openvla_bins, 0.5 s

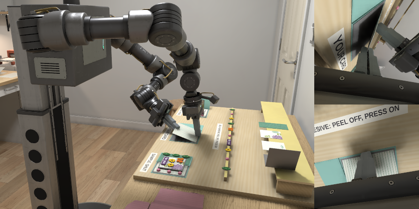R 158 109 1116, 17 95 25, -27 29 -92, 0. L 73 90 1137, 61 58 -54, 43 -81 -39, 2. Base. Camera 474, 0 -95 -30

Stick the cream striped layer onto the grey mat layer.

128 130 129 128 128 128 1 128 128 129 128 128 129 32 128 128 128
